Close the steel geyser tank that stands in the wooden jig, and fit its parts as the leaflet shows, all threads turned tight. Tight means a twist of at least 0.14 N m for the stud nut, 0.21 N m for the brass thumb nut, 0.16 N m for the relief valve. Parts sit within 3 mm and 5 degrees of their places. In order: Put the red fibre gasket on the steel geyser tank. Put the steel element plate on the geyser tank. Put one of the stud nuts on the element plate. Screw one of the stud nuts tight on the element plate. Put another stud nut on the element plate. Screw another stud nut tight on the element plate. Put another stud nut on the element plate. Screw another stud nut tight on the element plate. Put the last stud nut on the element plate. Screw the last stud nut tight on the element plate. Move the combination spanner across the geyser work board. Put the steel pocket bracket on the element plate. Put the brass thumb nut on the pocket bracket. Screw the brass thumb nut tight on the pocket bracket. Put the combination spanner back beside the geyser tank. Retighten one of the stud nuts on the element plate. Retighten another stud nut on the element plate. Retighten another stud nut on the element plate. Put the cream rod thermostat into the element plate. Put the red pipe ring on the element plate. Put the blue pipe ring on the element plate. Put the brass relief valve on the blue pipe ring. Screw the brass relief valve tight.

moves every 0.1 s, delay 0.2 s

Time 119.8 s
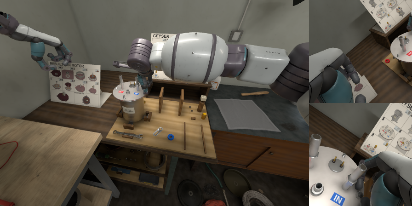C540 R489589380500600500518500598000t514541633i537566634m509556591e593530313 L397553372499600500462500407016t524467633i526417635m508445593e332539257 E511540

hold
Rt506503498i497496497
Rt506503498i496497497
Rt507503498
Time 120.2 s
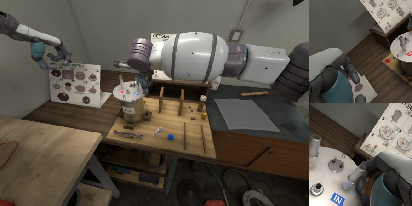C540 R489589380500600500518500598000t516543633i535565635m509556591e593530313 L397553372499600500462500407016t524467633i526417635m508445593e332539257 E511540

Rt507504498i496497497
Rt507504498
Rt506505498
Rt506505498i500497498
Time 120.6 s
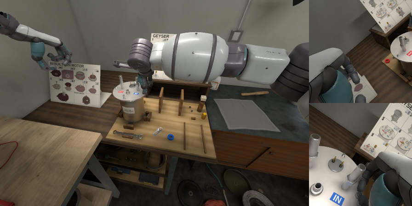C540 R490589380500600500518500598001t521540634i529566635m509556591e593530313 L397553372499600500462500407016t524467633i526417635m508445593e332539257 E511540

Rt503499499i499502500
Rt502497499i499505500
Ri499506500
Rt497498500i502504500
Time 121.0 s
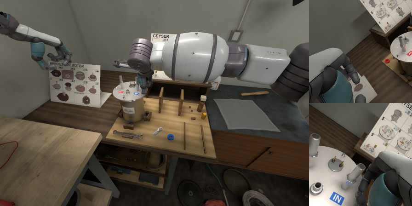C540 R490589380500600500518500598002t524539633i528567634m509556591e593530313 L397553372499600500462500407016t524467633i526417635m508445593e332539258 E511540

Rt493500500i507500500
Rt489502500i509497500
Rt491503500i508496500
Rt496504500i503495500
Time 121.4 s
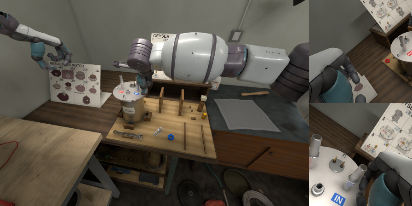C540 R489589380500600500518500598007t522537633i531572634m509556591e594530313 L397553372499600500462500407016t524467633i526417635m508445593e332539257 E511540

Rt502506500i499494499
Rt505507499i496492498
Rt506505499i496494498
hold
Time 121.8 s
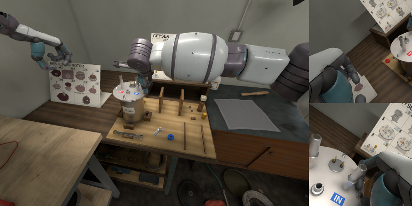C540 R489589380500600500518500598000t515543633i536565634m509556591e593530313 L397553372499600500462500407016t524467633i526417635m508445593e332539257 E511540

Ri496497498
Rt506504498
Rt506504498i496497497
Rt507504498i496497497
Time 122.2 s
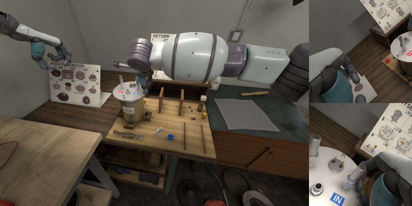C540 R489589380500600500518500598000t516542634i535565635m509556591e593530313 L397553372499600500462500407016t524467633i526417635m508445593e332539257 E511540

Rt507504497i496497497
Rt506505497
Rt506505498
Rt503500500i499501500
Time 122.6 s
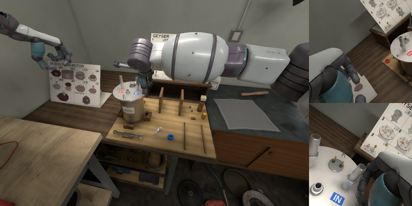C540 R490589380500600500518500598001t522540633i529567635m509556591e594530313 L397553372499600500462500407016t524467633i526417635m508445593e332539257 E511540

Rt502498499i499504500
Rt501497499i499506500
Rt499497500i501505500
Rt495499500i505501500
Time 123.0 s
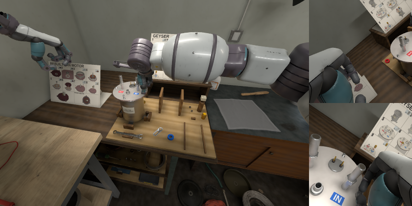C540 R489589380500600500518500598004t525538633i527569634m509556591e593530313 L397553372499600500462500407016t524467633i526417635m508445593e332539257 E511540

Rt491501500i509498500
Rt490503500i509496500
Rt494504500i505495500
Rt499505500i500494499
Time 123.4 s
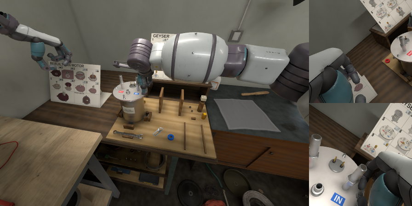C540 R489589380500600500518500598006t520537633i533571635m509556591e593530313 L397553372499600500462500407016t524467633i526417635m508445593e332539257 E511540

Rt504507499i496493498
Rt505507499i496493498
Rt505504499
Ri497496498
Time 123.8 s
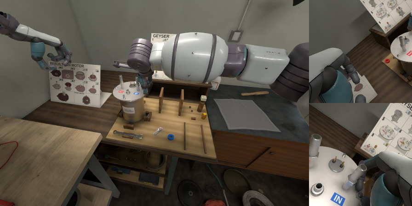C540 R489589380500600500518500598000t515543633i536564634m509556591e593530313 L397553372499600500462500407016t524467633i526417635m508445593e332539257 E511540

Rt506503498i496497497
Rt506503498i495497497
Rt507504498i496497497
Rt507504497i496497497
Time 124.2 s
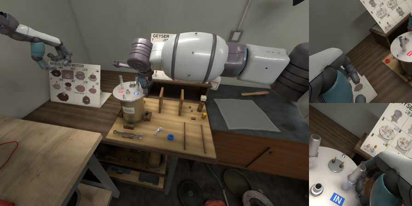C540 R490589380500600500518500598000t517541634i534565635m509556591e593530313 L397553372499600500462500407016t524467633i526417635m508445593e332539257 E511540

Rt507505497
hold
Rt505505498i500497498
Rt503504498i500498498
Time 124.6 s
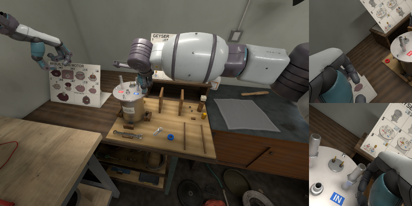C540 R490589380500600500518500598001t523540633i529566634m509556591e594530313 L397553372499600500462500407016t524467633i526417635m508445593e332539257 E511540

Rt502500499i499502499
Rt502497500i499505500
Rt501497500i499505501
hold
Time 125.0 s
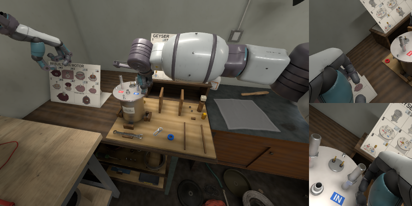C540 R489589380500600500518500598003t525539632i528569634m509556591e594530313 L397553372499600500462500407016t524467633i526417635m508445593e332539257 E511540

Rt499499500
Ri501501500
Rt501500500i500501500
Rt500501500i499503500m500499501
Rt499502501i499505501m500498502
hold
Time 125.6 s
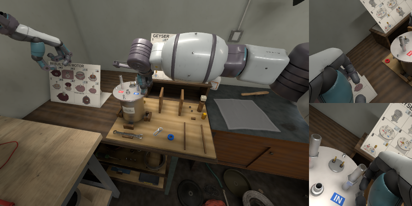C540 R489589380500600500518500598007t526537633i527573635m509556591e593530313 L397553372499600500462500407016t524467633i526417635m508445593e332539257 E511540

Ri500497500
Ri500495500
Ri501495500
Ri501495500
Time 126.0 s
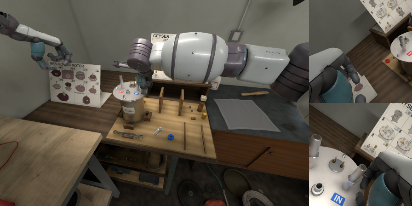C540 R489589380500600500518500598006t524538634i527574635m509554593e593530313 L397553372499600500462500407016t524467633i526417635m508445593e332539257 E511540

Ri501495500
Ri500495500
Rt500502499i500500499
Rt500505498i500499498m500500497
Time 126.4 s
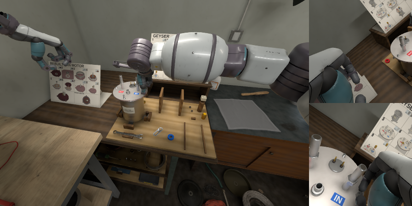C540 R489589380500600500518500598002t524538634i528567636m509554593e593530313 L397553372499600500462500407016t524467633i526417635m508445593e332539257 E511540

Rm500499496
Rt500505499i500498500m500499496
Ri500498500m500500496
Rm500500496
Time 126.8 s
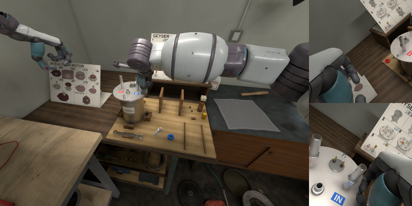C540 R489589380500600500518500598000t524540633i528567634m509553589e593530313 L397553372499600500462500407016t524467633i526417635m508445593e332539258 E511540

Rm500500496
Rm500500497
Rm500501497
hold
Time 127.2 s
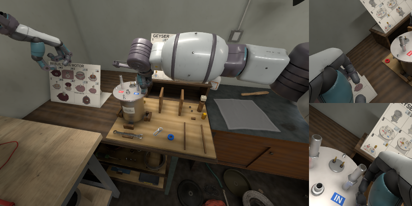C540 R489588380500600500518500598000t524540634i528567635m509554584e593530313 L397553372499600500462500407016t524467633i526417635m508445593e332539258 E511540

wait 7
Rt501503499i501498499m500500501
Rt500498500i501504500m500500503
Rt499497500i501505500m500500504
Rt496497500i503504500m500500504
Rt492499500i506500500
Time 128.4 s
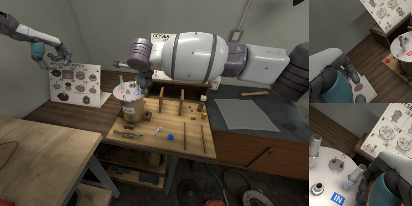C540 R489589380500600500518500598004t524538633i529570635m509554585e593530313 L397553372499600500462500407016t524467633i526417635m508445593e332539257 E511540

Rt491502500i508496500m500500502
Rt493504500m500500502
Rt498505500i502495500
Rt503506499i498494499m500500502
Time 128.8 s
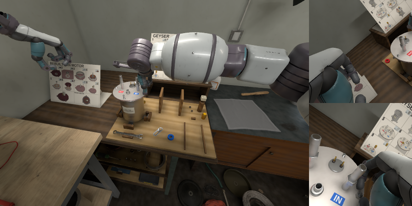C540 R489589380500600500518500598002t514539633i537568635m509554588e593530313 L397553372499600500462500407016t524467633i526417635m508445593e332539257 E511540

Rt505507499i496493498
Rt505505499i496495498
hold
Rt505504499
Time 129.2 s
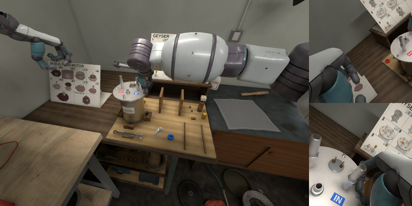C540 R489589380500600500518500598000t516543634i535564635m509554590e593530313 L397553372499600500462500407016t524467633i526417635m508445593e332539257 E511540

Rt506504498i497496497m500501501
Ri496496497
Rt506504498
Rt506504498i497496497
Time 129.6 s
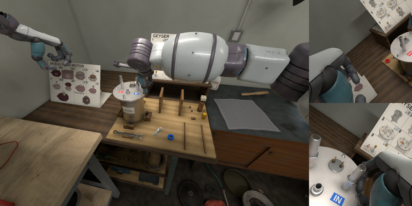C540 R490589380500600500518500598000t517542634i534565636m509555591e593530313 L397553372499600500462500407016t524467633i526417635m508445593e332539257 E511540

Ri498496497
Rt505505498i498496497
Rt501499499i499501499
Rt501497499i501504499
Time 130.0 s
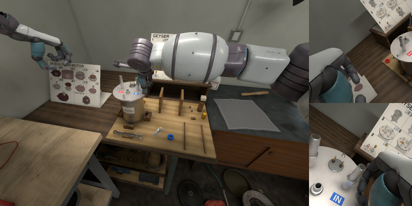C540 R490589380500600500518500598000t521540634i529566636m509555591e594530313 L397553372499600500462500407016t524467633i526417635m508445593e332539257 E511540

Rt500497500i502505500
Rt498498500i503503500
Rt495499500i504500500
Rt493501500i506497500
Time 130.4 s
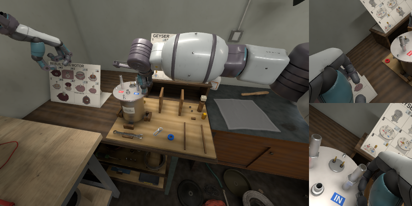C540 R489589380500600500518500598005t521538634i531571635m509555591e594530313 L397553372499600500462500407016t524467633i526417635m508445593e332539257 E511540

Rt493503500i505497500
Rt497504500i502496500
Rt502505500i499495499
Rt505507499i496493498
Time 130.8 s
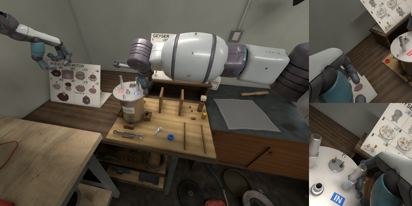C540 R489589380500600500518500598001t513540633i537567635m509555591e593530313 L397553372499600500462500407016t524467633i526417635m508445593e332539257 E511540

Rt505507499i496494498
Rt505504499
hold
hold
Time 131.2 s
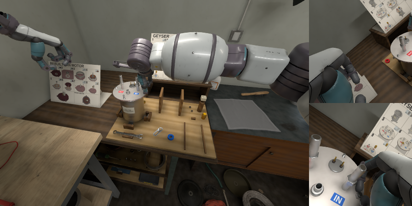C540 R489589380500600500518500598000t515543634i535564635m509555591e593530313 L397553372499600500462500407016t524467633i526417635m508445593e332539257 E511540

hold
hold
Rt505504498
Ri497496497
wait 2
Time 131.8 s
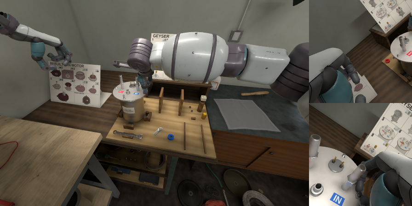C540 R490589380500600500518500598000t516542634i535564635m509555591e593530313 L397553372499600500462500407016t524467633i526417635m508445593e332539257 E511540

Rt500499499i501501499
Rt498497499i503503499
Ri503503500
Rt498498500
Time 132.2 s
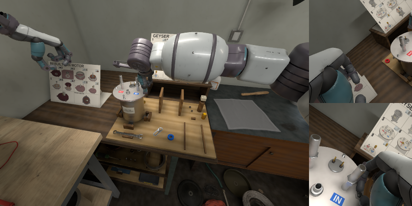C540 R490589380500600500518500598000t516542634i534565635m509555591e593530313 L397553372499600500462500407016t524467633i526417635m508445593e332539257 E511540

Rt498500500i502500500
hold
Rt499502500i500499500
Rt502503500i499497500
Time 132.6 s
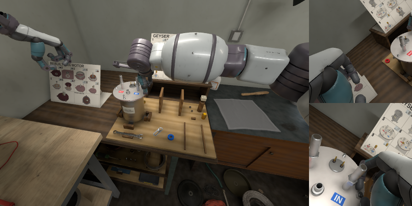C540 R489589380500600500518500598002t514539633i537568635m509555591e593530313 L397553372499600500462500407016t524467633i526417635m508445593e332539257 E511540

Rt504506500i496494499
Rt505507499i495493498
Rt505504499
hold
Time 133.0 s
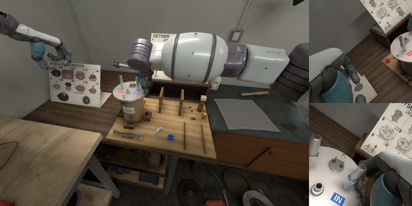C540 R489589380500600500518500598000t515543634i536564635m509555591e593530313 L397553372499600500462500407016t524467633i526417635m508445593e332539257 E511540

hold
hold
Ri498496498
hold
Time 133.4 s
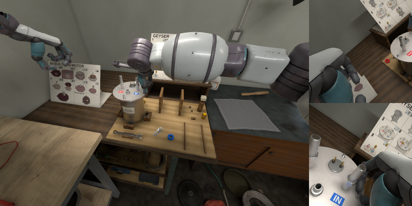C540 R489589380500600500518500598000t516543634i534564635m509555591e593530313 L397553372499600500462500407016t524467633i526417635m508445593e332539257 E511540

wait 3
Rt503504498
Rt501501499i501499498
Rt498497499i503502499
Ri503503500
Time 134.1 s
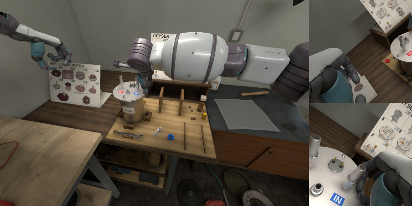C540 R489589380500600500518500598000t516543634i534565636m509555591e593530313 L397553372499600500462500407016t524467633i526417635m508445593e332539257 E511540

Rt501496500i500505500
Rt505497500i495505500
Rt508497500i493504500
Rt501500500i500501500
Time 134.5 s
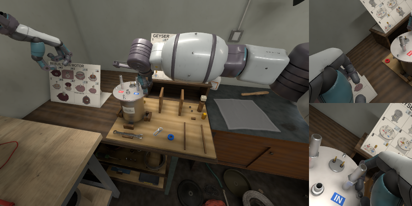C540 R489589380500600500518500598002t516539633i536569635m509555591e593530313 L397553372499600500462500407016t524467633i526417635m508445593e332539257 E511540

Rt500501500i500502500
Rt503502500i495506501m500499502
Rt505501500i494506501
Rt504501500i496503500
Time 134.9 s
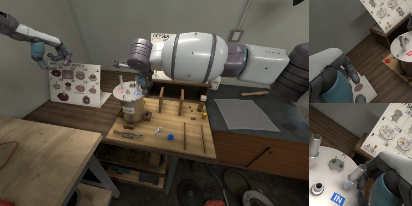C540 R489589380500600500518500598005t519538633i532572635m509555591e593530313 L397553372499600500462500407016t524467633i526417635m508445593e332539257 E511540

R500500500500496500500t503498500i498504500
R500500501500492500500t502497500
R500500501500488500500
R500500501500485500500t500499500
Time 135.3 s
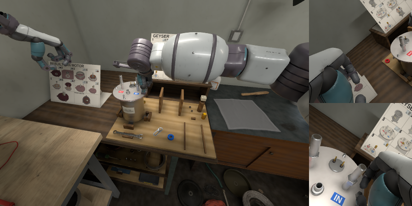C540 R489589380500600500514500599008t525538633i527579635m509554593e595530312 L397553372499600500462500407016t524467633i526417635m508445593e332539257 E511540

R500500500500483500500t499500500
R500500500500483500500
R500500501500484500500
R500500501500484501500
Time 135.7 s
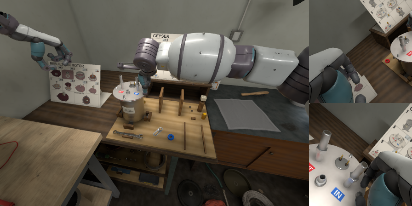C540 R489589381501600500492500600011t525536633i526580636m509554593e600531310 L397553372499600500462500407016t524467633i526417635m508445593e332539257 E511540

R500500501500486501500
R500500501500488500500
R500500500500491500500
R500500500500493501500
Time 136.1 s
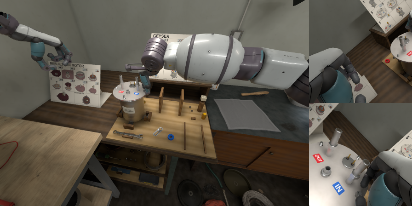C540 R489589381501600500470500596011t524536633i526580636m509554593e603533309 L397553372499600500462500407016t524467633i526417635m508445593e332539257 E511540

R500500500500496501500
hold
hold
R500501500
